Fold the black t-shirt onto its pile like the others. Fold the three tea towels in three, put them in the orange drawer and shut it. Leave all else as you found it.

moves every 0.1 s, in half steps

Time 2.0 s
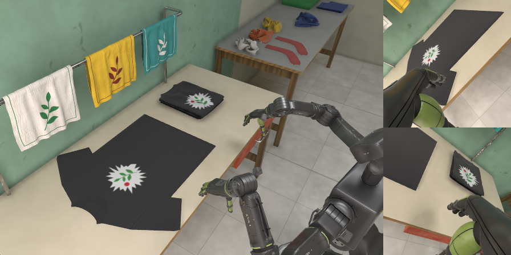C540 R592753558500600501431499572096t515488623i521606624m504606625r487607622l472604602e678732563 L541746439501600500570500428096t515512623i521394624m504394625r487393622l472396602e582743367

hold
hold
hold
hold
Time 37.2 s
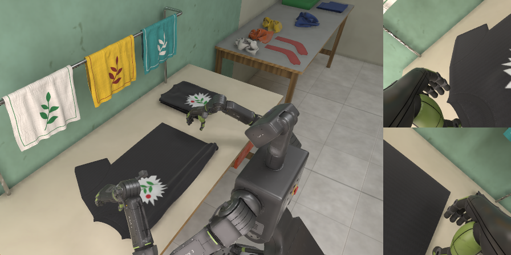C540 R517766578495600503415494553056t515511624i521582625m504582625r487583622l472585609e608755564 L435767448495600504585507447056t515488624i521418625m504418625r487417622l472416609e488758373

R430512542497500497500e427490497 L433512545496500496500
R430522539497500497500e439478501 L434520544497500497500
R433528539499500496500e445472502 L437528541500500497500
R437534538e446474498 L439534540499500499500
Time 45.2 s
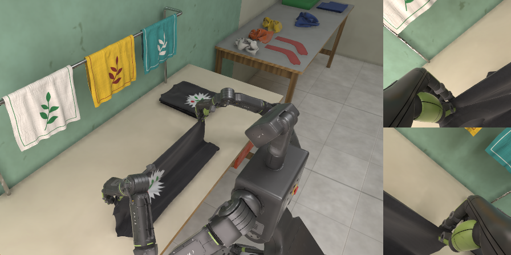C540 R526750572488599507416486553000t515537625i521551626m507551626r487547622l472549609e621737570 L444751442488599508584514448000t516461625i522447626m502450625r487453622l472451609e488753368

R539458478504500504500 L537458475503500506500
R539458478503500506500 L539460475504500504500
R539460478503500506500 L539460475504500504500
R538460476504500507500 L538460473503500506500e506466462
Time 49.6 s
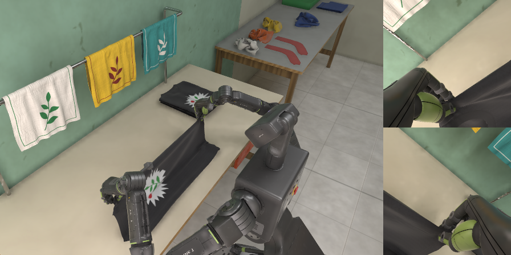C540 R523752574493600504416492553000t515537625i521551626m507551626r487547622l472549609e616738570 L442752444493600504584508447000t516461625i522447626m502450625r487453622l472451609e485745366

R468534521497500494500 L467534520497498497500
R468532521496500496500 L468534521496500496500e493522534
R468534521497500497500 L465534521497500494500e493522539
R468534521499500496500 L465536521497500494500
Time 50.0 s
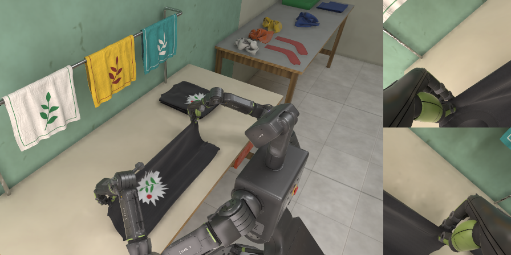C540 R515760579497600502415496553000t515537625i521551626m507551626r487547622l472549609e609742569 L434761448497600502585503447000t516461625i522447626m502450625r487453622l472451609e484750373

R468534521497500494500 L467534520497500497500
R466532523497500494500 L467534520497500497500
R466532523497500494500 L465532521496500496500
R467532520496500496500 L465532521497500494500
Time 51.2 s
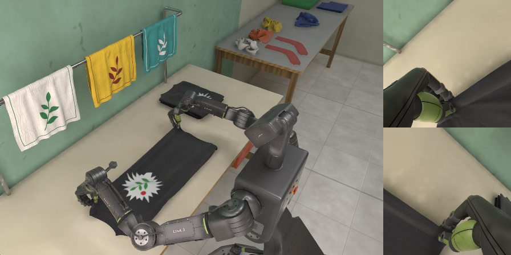C540 R491782594513599492416515553000t515537625i521551626m507550626r487547622l472549609e577742561 L410784463513599492584485448000t516461625i522447626m502450625r487453622l472451609e478748403

R481516512499500496500 L480514513497500497500
R493506507 L491506505
hold
hold
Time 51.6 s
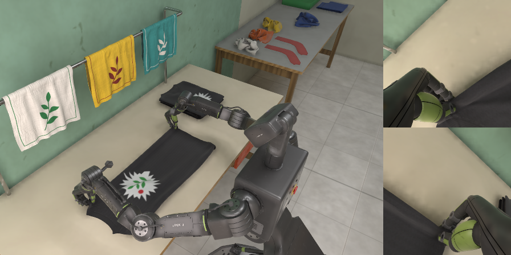C540 R488785596515598491417517552000t515537625i521551626m507550626r487547622l472549609e572740559 L407786466515598491583483448000t516461625i522447626m502450625r487453622l472451609e477746408

hold
hold
hold
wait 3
R500498500 L499496499
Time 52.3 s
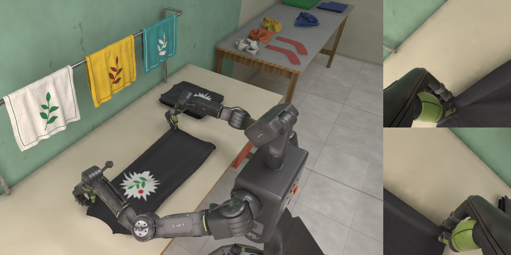C540 R488785596515599491417517553000t515537625i521551626m507550626r487547622l472549609e572741559 L407786465514599491584483448000t516461625i522447626m502450625r487453622l472451609e477746408

R497498503t504534484i498483492m498493495r500504500l499504501 L496496501t503467484i497519492m503505497r499496500l499496501
R496496501t501510495i500502499m498508499r499518502l497514502 L496496504t501492495i499499499m502492500r497482503l498485502
R496496501t500487499i500519500m498525501r499524500l499524501 L497496503t499516499i499483500m500477501r500478501l499477501
R496496504t500479499i499524500m499520500r500525500l501525499 L497496503t499523500i499478500m501480500r501479500l501477499
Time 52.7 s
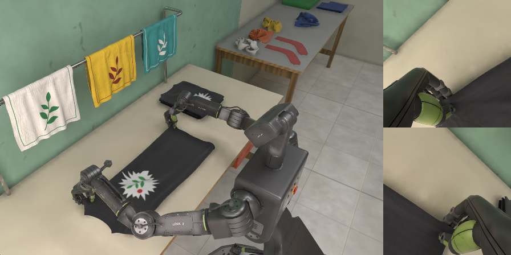C540 R487785597515598491417517553014t515534624i522561626m505566626r486566623l470567611e570740558 L406786466514599490584483448013t516465624i521439627m503436626r486435624l470433611e477745409

R496496504t500475500i498520498m499515499r501513499l502516498 L496496501t499527500i499479498m501485499r502489498
R494496500t500487500i499511499m500507499r501507499l502507498 L496496504t500513500i500489498m501491499r501491498l502492499
R496496501t500496501l501502499 L496496504t500503500i500497499m500495500r500495499l501496499
R496496501t500501500m500502500e489484497 L497496503
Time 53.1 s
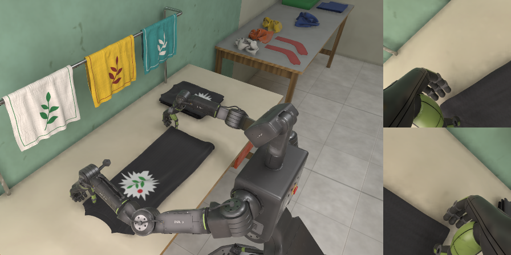C540 R486785598515598491417517552046t515516624i521577625m504576625r487576622l473578609e568738557 L404786467514599491584483448045t515484624i521423625m504424625r487424621l472422609e477744412

R497496500t500502500i500500501l500501500e492480500 L499498501l500499500
hold
Ri500499500
hold
R501498499
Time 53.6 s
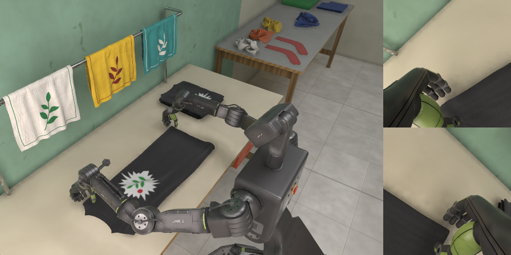C540 R485784598515599491417517552044t515518624i521576625m504576625r487576622l472579609e567736557 L404786467514599490584483448044t515483624i521424625m504424625r487423622l472421609e477743412

hold
hold
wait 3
R504496496
hold
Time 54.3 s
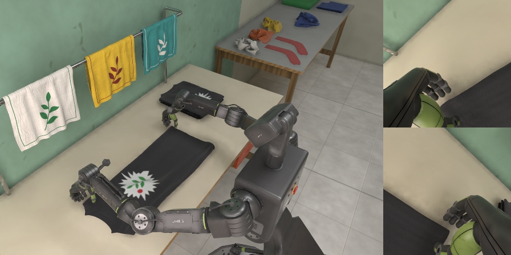C540 R485784598515599491417517552044t515518624i521576625m504576625r487576622l472579609e568736557 L404786467514599491584483448044t515483624i521424625m504424625r487423622l472421609e477743412

R504498499
hold
hold
R501482499501500504500t500491500i500509500m500509500r500509500l500509500 L501482501503500503500t500509500i500491500m500491500r500491500l500491500
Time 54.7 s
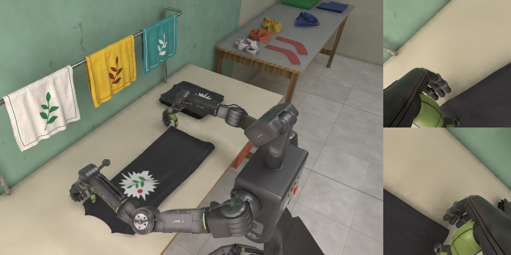C540 R485784598515599491417517553044t515518624i521576625m504576625r487576622l472579609e568736558 L404786467514599491584483448044t515483624i521424625m504424625r487423622l472421609e477743412

R500464500505500509500 L500464500507500507500
R501446501508500512500 L501444499508500512500
R503434497508500512500 L507432496506500513500
R509430498508500512500 L517430492508500512500
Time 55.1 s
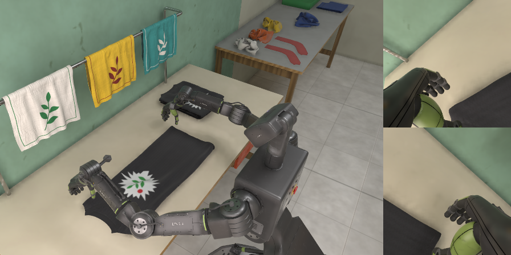C540 R485774598507600496416508553061t515509624i521585625m504585625r487585622l472588609e573734561 L404775468506600495585492447062t515491625i521415625m504415625r487415622l472412609e476743408

R516436499505500512500 L527434489507500510500
R521444500504500507500 L539440483504500507500
R524452497503500506500 L545446481504500504500
R521462497 L539460483e500498467
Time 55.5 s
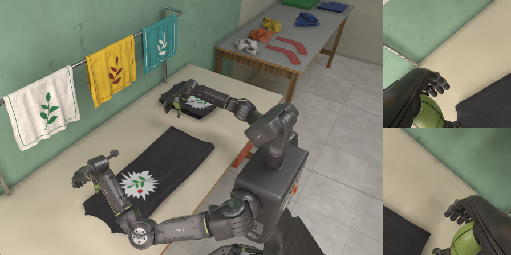C540 R488762598501600500415501553062t515509624i521585625m504585625r487585622l472588609e580732565 L411762465500600500585500447062t515492625i521415625m504415625r487415622l472412609e476745399

R517474498501500501500 L529474487
R510488499 L516486491
L506494497500502500500
hold
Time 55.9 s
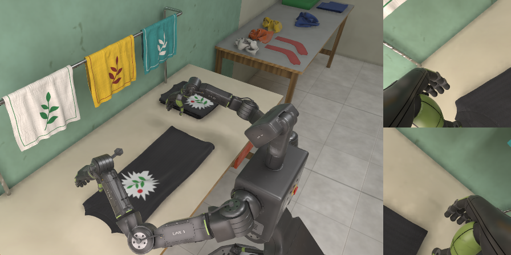C540 R490759598500600500415500553062t515509624i521585625m504585625r487585622l472588609e582731566 L415759463500600500585500447062t515492625i521415625m504415625r487415622l472412609e476744395

R501498499 L501498499500500500500
hold
R500498497499500501500
R496498490496500504500
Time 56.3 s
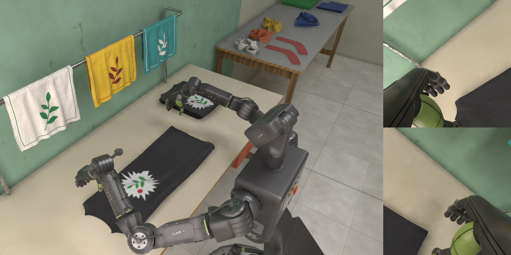C540 R490759598499600499415500553062t515509624i521585625m504585625r487585622l472588609e582731566 L415759463500600500585500447062t515492625i521415625m504415625r487415622l472412609e476744395

R491500484490500507500
R486500475485500511500
R480500467481502515500e499506499
R475500458474504519500e497504500
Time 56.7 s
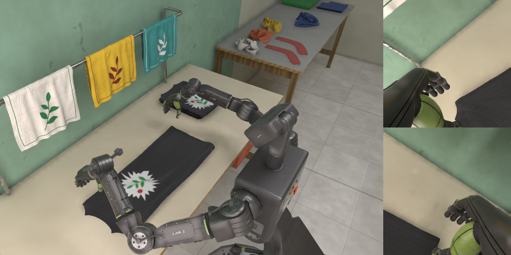C540 R486759592490599487416499554062t515509624i521585625m504585625r487585622l472588609e582733566 L414759463500600500585500447062t515492625i521415625m504415625r487415622l472412609e476744395

R471498453468504521500e500510497
R468494448464504522500e499514496
R467486440456506524500e499514496
R466482436451508526500e500514497
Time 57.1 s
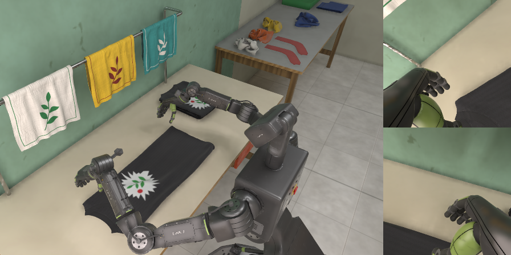C540 R477757579473587459418501558062t515509624i521585625m504585625r487585622l472588609e583735566 L414759463500600500585500447062t515492624i521415625m504415625r487415622l472412609e476744395

R466474436444510527500e502516496
R467466438435512527500e500520494
R469456442429514527500e503520494
R473448449425516525500e502520496
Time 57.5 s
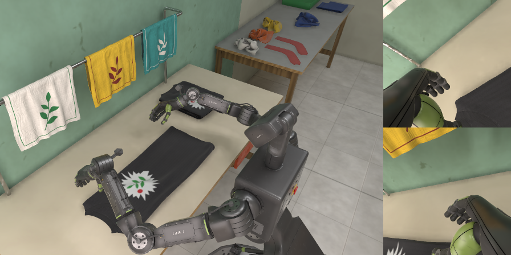C540 R469748564453550428423516561062t515509624i521585625m504585625r487585622l472588609e583739565 L414759463500600500585500447062t515492624i521415625m504415625r487415622l472412609e476744395

R478442458418518523500e503524494
R482438471411518521500e503522494
R485438487406518518500e503520494 L503498500
R490442504400518515500e505524493
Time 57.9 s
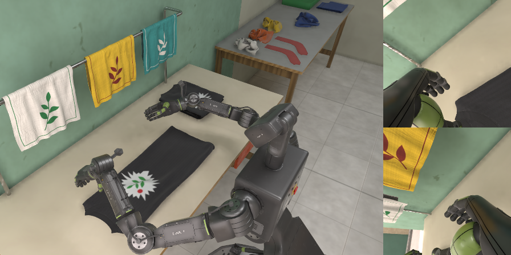C540 R464733559439487422426544551062t515509624i521585625m504585625r487585622l472588609e585743564 L415759463500600500585500447062t515492625i521415625m504415625r487415622l472412609e476744395

R495446521396518514500e505528490
R500458538393518511500e505528490
R503472551388518508500e506526492
R504492561385516505500e506526492
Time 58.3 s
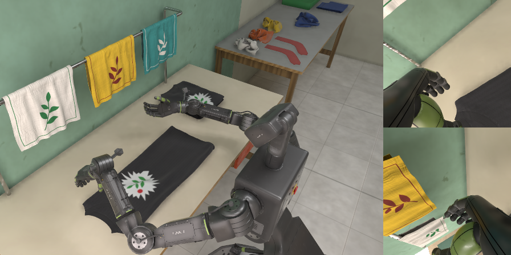C540 R463723570433433467427567512062t515509624i521585625m504585625r487585622l472588609e587749563 L415759463500600500585500447062t515492624i521415625m504415625r487415622l472412609e476744395

R508508571382516502500e506526492
R509526573384516500500e506522492
R509536573385518502500e500514494
R508540571387520501500
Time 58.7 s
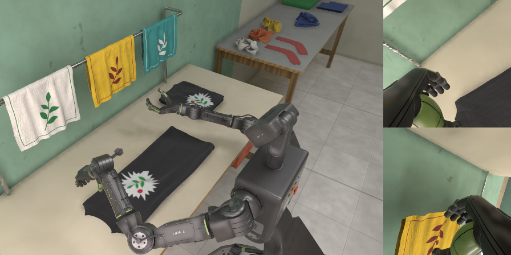C540 R465730590434435538425555464062t515509624i521585625m504585625r487585622l472588609e588753561 L415759463500600500585500447062t515492624i521415625m504415625r487415622l472412609e476744395

R507540564388520499500
R509536554390522498500
R510536537395522495500e490472509
R511538517400522491500e490466512
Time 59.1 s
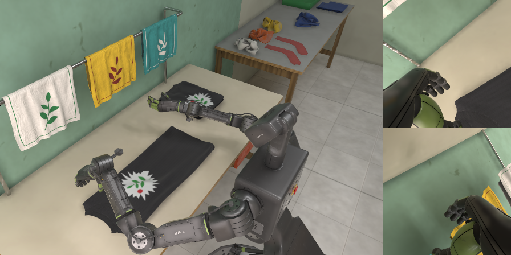C540 R467741602444489582418518446062t515509624i521585625m504585625r487585622l472588609e587751562 L415759463500600500585500447062t515492624i521415625m504415625r487415622l472412609e476744395

R514538501404520490500e487470509
R516542480407518487500e488472508
R520538463414516483500e490472507
R524536449419514479500e488474505
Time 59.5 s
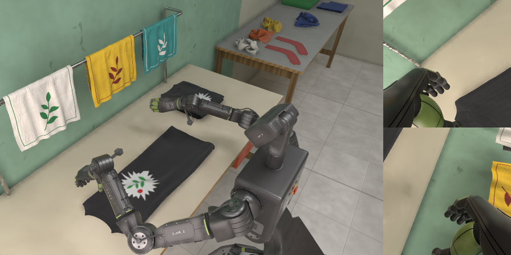C540 R471753596457551574412492454062t515509624i521585625m504585625r487585622l472588609e585745564 L415759463500600500585500447062t515492624i521415625m504415625r487415622l472412609e476744395

R527528440424514480500e488474505
R529522433432512478500e490478504
R530514432439510477500e490478504
R533508435446508476500e493478504
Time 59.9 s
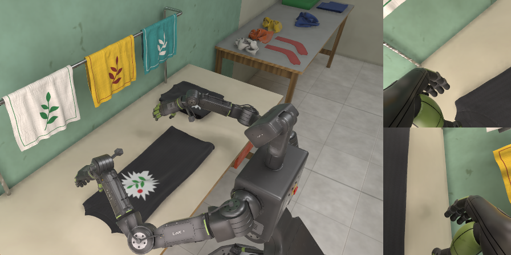C540 R477759581474587542406488467062t515509624i521585625m504585625r487585622l472588609e584740565 L415759463500600500585500447062t515492624i521415625m504415625r487415622l472412609e476744395

R535500438452508477500e491480502
R532496443459506478500e493484501
R531494448463504480500e493486501
R527492456470504482500e492488500
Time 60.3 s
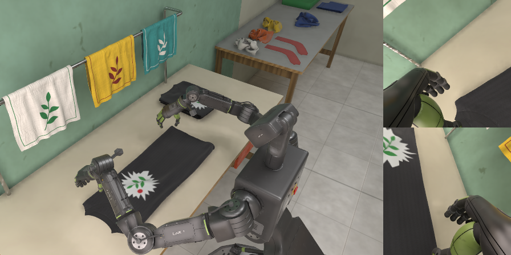C540 R485759567491599513404494474062t515509624i521585625m504585625r487585622l472588609e584736566 L415759463500600500585500447062t515492624i521415625m504415625r487415622l472412609e476744395

R524490464477502483500e493492498
R520492471481502488500e494492500
R515494478486502491500
R510494488492500494500
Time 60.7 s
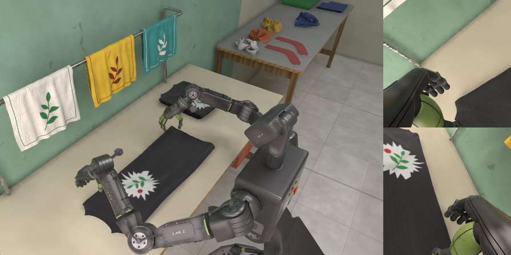C540 R489758561499600501403500476062t515509624i521585625m504585625r487585622l472588609e583735566 L415759463500600500585500447062t515492625i521415625m504415625r487415622l472412609e476744395

R505496493
hold
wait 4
R501498501
hold
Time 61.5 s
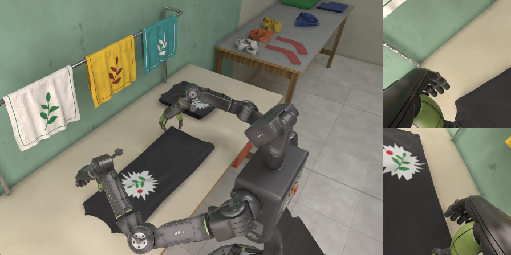C540 R489758561500600500403500476062t515509624i521585625m504585625r487585622l472588609e583734566 L415759463500600500585500447062t515492624i521415625m504415625r487415622l472412609e476744395

hold
hold
B499497503
B498491512
B497481524
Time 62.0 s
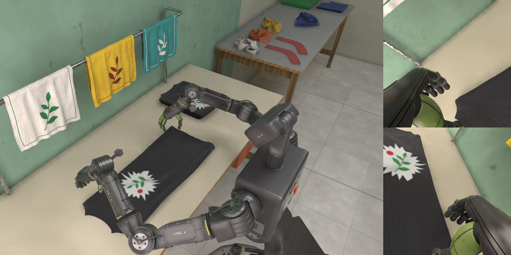C540 R488758560500600500403500474062t515509624i521585625m504585625r487585622l472588609e582734567 L415759461500600500585500448062t515492624i521415625m504415625r487415622l472412609e478744395

B497471536
B496463547
B495455556
B494449564
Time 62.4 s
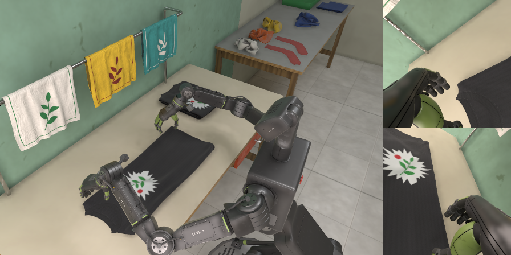C540 R483758558500600500408500461062t515509624i521585625m504585625r487585622l472588609e575734577 L424759450500600500592500460062t515492624i521415625m504415625r487415622l472412609e495744392

B494445570
B495442574
B495440576
B495440576
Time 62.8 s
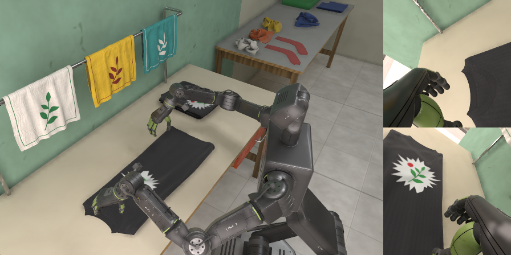C540 R474758552500600500419500442062t515509624i521585625m504585625r487585622l472588609e560734591 L441759433500600500598500481062t515492625i521415625m504415625r487415622l472412609e523744393

B495441575
B495445570
B495449565
B495455557
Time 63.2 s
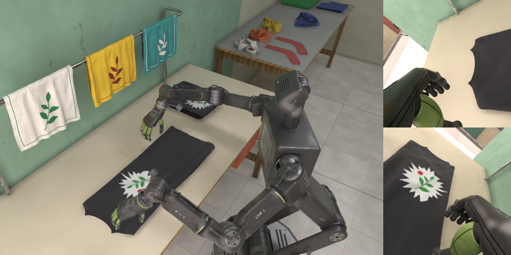C540 R468758545500600500433500426062t515509624i521585625m504585625r487585622l472588609e543734601 L461759422500600500600500503062t515492624i521415625m504415625r487415622l472412609e550744400

B495462549
B496470539
B497478528
B498488516
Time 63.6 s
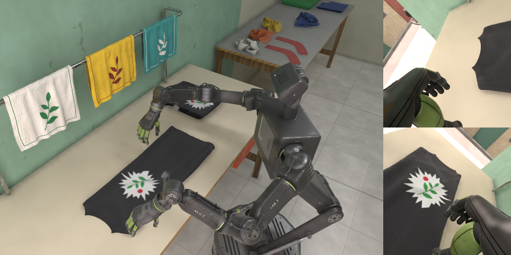C540 R465758540500600500443500418062t515509624i521585625m504585625r487585622l472588609e532734604 L473759417500600500599500516062t515492624i521415625m504415625r487415622l472412609e565744406

hold
hold
hold
hold
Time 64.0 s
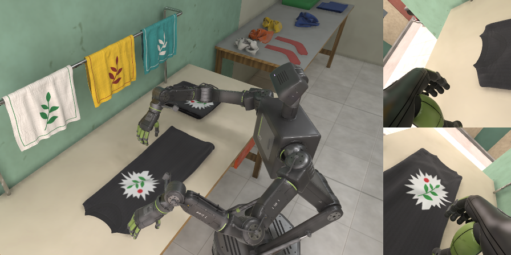C540 R464758538500600500444500417062t515509624i521585625m504585625r487585622l472588609e531734605 L474759416500600500599500517062t515492624i521415625m504415625r487415622l472412609e566744407

hold
hold
hold
hold
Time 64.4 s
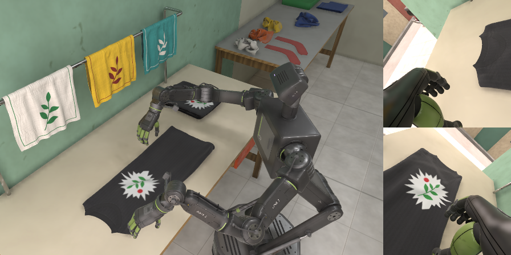C540 R465758539500600500444500417062t515509624i521585625m504585625r487585622l472588609e531734605 L474759416500600500599500517062t515492624i521415625m504415625r487415622l472412609e566744407

L505498517500496500500
R500498500 L510498537500492500500
R499500499500498500500 L514500560500490500500
R497500497 L516500574500486500500
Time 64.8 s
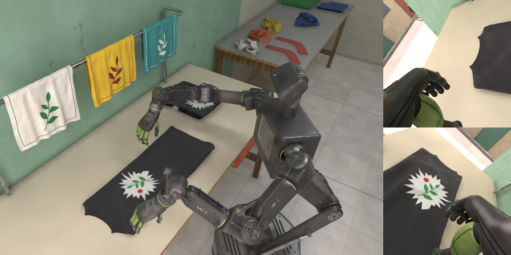C540 R464758539500600500444500417062t515509624i521585625m504585625r487585622l472588609e531734604 L476759424500600500598500522062t515492624i521415625m504415625r487415622l472412609e565746408

R496502496 L517500584500484500500
R494502497500498500500 L518502581500482500500
R493504495 L519504580500482500500
R492506494 L519506580500484500500
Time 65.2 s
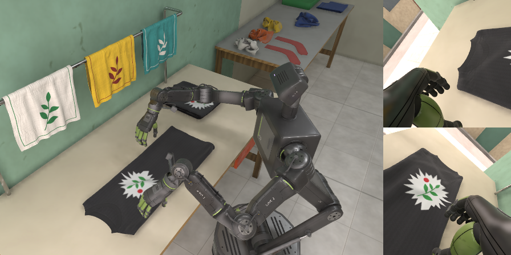C540 R462759538500600500445500416062t515509624i521585625m504585625r487585622l472588609e530734602 L479760442500600500594501534062t515492625i521415625m504415625r487415622l472412609e560749415

R490508492 L519508580501484499500
R489510491500498500500 L520510582501482499500
R489512491 L520510579500480500500
R489514488 L520512579500480500500
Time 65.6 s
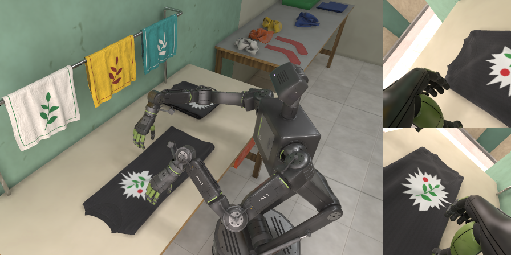C540 R460762536501600500446500416062t515509624i521585625m504585625r487585622l472588609e529735599 L484762460500600500588500547062t515492625i521415625m504415625r487415622l472412609e555752426

R488516490500500503500 L521514576500482500500e476506554
R485516489 L522516577500482500500e477494546
R485518487500498500500 L522516580500480500500e470460527
R484520485 L523520576501480499500e467436517
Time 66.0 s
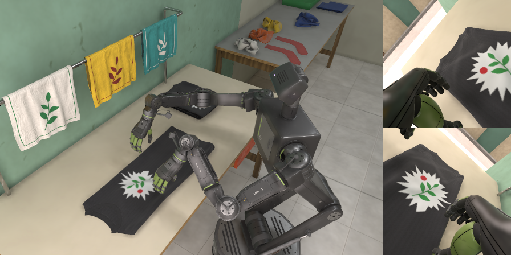C540 R456766534500600500447500415062t515509624i521585625m504585625r487585622l472588609e528736595 L488766477499600500580501560062t515492625i521415625m504415625r487415622l472412609e549750435

R482524484 L522526572501480499500e468434521
R482532486 L524532568501480499500e473452536
R481542485 L521542562501480499500e481480544
R481546485 L520550555501482499500e489502545
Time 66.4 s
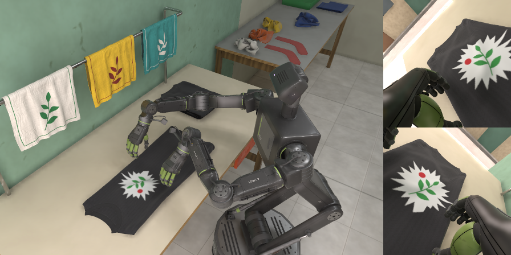C540 R451774530500600500447500415062t515509624i521585625m504585625r487585622l472588609e526738589 L492774492500600500570500571062t515492625i521415625m504415625r487415622l472412609e543740442

R485542487 L517544542500486500500e493504539
R489528488 L511532527500492500500e495496524
R496518493 L506522513501496501500e495492513
R501512499 L504514502e499494501
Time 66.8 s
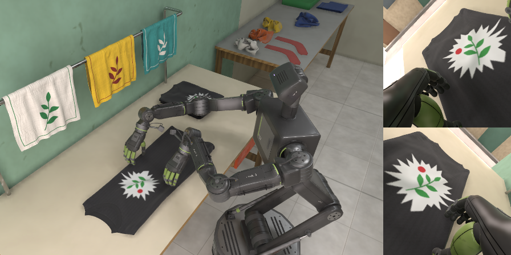C540 R448781528500600500447500415062t515509624i521585625m504585625r487585622l472588609e526740584 L495782499500600499565501576062t515492624i521415625m504415625r487415622l472412609e542739448

R504514499 L503514497e500498497
R503520497 L501520499e500498497
R503522497 L501524499e500498497
R501520499 L501522499e500500500
